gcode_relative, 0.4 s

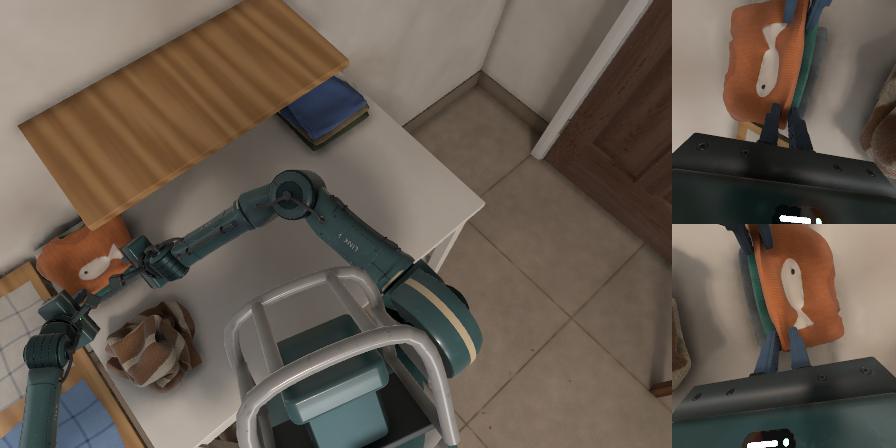R 606 113 851, 64 33 -69, 74 -1 68, 16. L 602 234 848, 62 -34 -70, -75 0 -66, 14. Base. Camera 2 39 1891, 32 -29 -90, -66 -75 1

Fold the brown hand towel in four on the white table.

T1 G91 G1 X-1.9 Y0.1 Z4.7 A0.0 B-0.2 C0.0 S27.7
T2 G91 G1 X-1.0 Y-0.3 Z5.1 A0.0 B0.0 C0.0 S28.2
